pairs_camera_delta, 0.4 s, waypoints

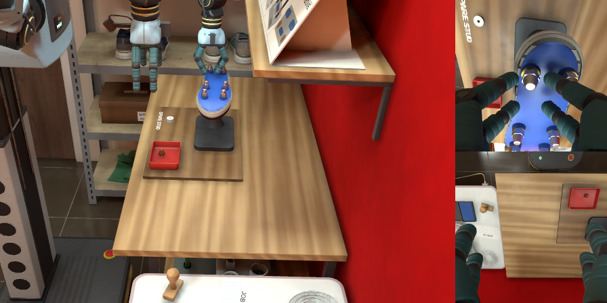R -183 -181 1165, -5 82 57, -2 -57 82, 112, tips 19 -66 131, 19 66 131, -19 66 131, -19 -66 131. L -54 -265 1616, -4 89 45, 99 -2 12, 25, tips 19 21 131, 19 -21 131, -19 -21 131, -19 20 131. Base. Camera 940, 5 -82 -57

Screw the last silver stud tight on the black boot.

R: position x=+0 y=+0 z=+0 rotation rx=+0.0 ry=+0.0 rz=-0.1 | L: position x=+8 y=-2 z=+3 rotation rx=+1.5 ry=-25.6 rz=-17.6 grip=+1 thumb thumb_x=+0 thumb_y=+1 thumb_z=+0 index index_x=+0 index_y=+0 index_z=+0 middle middle_x=+0 middle_y=+0 middle_z=+0 ring ring_x=+0 ring_y=-1 ring_z=+0 | base forward=+0 left=+0 turn_left=+0.0
